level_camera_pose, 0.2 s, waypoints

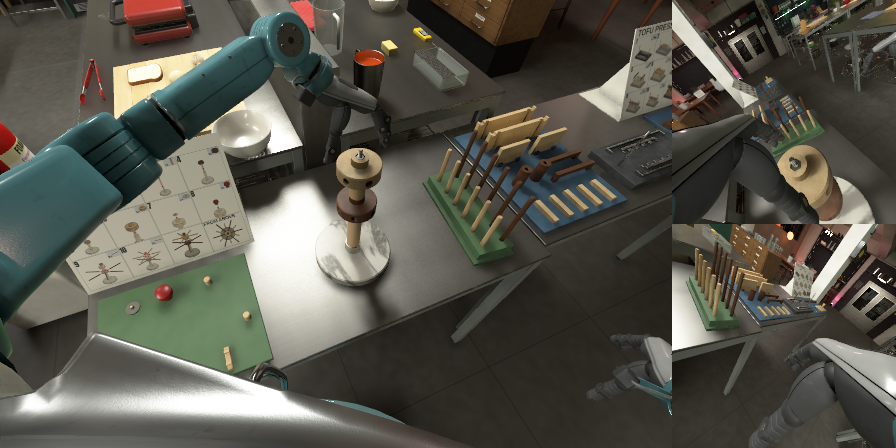R 447 575 125, -12 98 12, 71 0 70, 96, tips 15 -12 123, 21 106 124, 4 106 125. L 40 410 466, 9 97 -21, -91 0 -41, 96, tips 15 12 123, 21 -105 125, 4 -106 125. Base. Camera 769, 0 81 59, 100 0 0
R612644281488598512571500570096t500500500i500500500m500500500 L510602366509597479409500459096t500500500i500500500m500500500 B500500500

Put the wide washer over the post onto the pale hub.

L510600367509597479409500460096t500499501i500499500
